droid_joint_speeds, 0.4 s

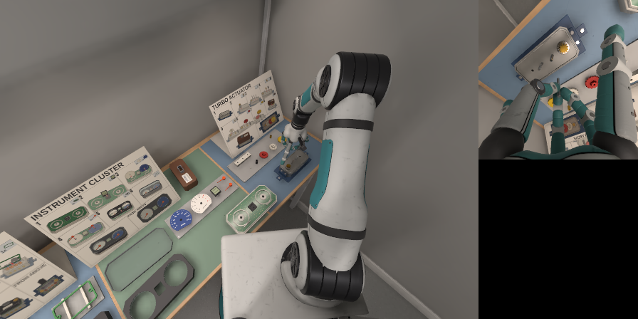R joints 13 44 99 1 38 -52, 599 -119 977, 0 1 -100, 78 63 0, 1, tips 0 -8 145, 100 -32 140, 6 8 146, -5 7 145, -92 -30 144. Torso joints 829. Camera 15 180 1763, 56 -5 -83, -9 -100 0

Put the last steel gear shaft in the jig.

[0.25, 0.15, -0.17, 0.00, 0.02, -0.25, 1.00, 0.000, 0.000, 0.000, 0.000, 0.000, 0.000, 0.000, 0.000, 0.000, 0.000, 0.000, 0.000, 0.007, 0.002, 0.003, 0.000]
